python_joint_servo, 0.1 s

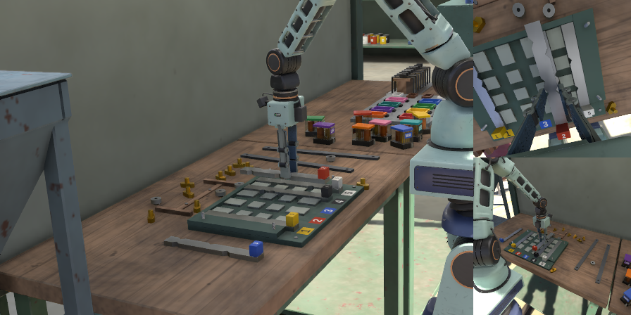R joints -35 33 -38 117 30 40 -20, 457 29 975, 0 -1 -100, -2 -100 1, 29. Torso joints 439. Base. Camera -335 1634 1539, 49 -83 -28, -87 -49 -6
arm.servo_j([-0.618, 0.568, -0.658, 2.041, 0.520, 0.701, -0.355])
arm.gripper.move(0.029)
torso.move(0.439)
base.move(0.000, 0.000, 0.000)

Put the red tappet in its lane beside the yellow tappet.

arm.servo_j([-0.709, 0.568, -0.642, 2.025, 0.514, 0.715, -0.248])
arm.gripper.move(0.000)
